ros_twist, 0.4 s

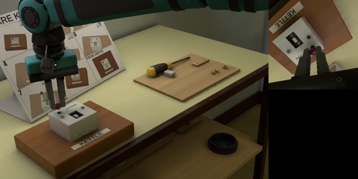R 675 176 115, 1 0 -100, 42 91 0, 13. Camera -66 643 577, 64 -62 -46, -72 -70 -5

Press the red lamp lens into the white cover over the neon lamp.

twist: {linear: {x: -0.001, y: 0.000, z: -0.014}, angular: {x: 0.00, y: 0.00, z: 0.00}}
gripper: {position: 0.008}
